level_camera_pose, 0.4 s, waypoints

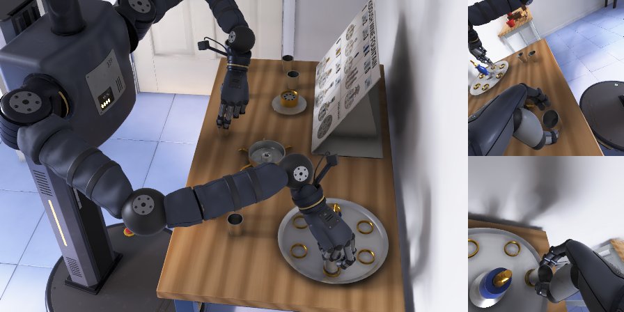R 178 1022 784, 0 100 0, 71 0 -71, 29, tips 15 23 124, 24 66 125, 6 68 125, -10 43 56, -22 42 51. L -69 1025 1273, -22 98 1, 1 0 100, 45, tips 15 -16 124, 24 -76 126, 6 -77 125, -10 -40 66, -22 -39 59. Base. Camera 1086, -3 68 74, 100 4 0
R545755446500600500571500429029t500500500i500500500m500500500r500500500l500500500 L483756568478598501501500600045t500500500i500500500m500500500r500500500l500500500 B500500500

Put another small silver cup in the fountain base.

R545757446499600499571500429015t501514497i499494498m500493498 L483760568478598501501500600030t500493500i500509500m500508500
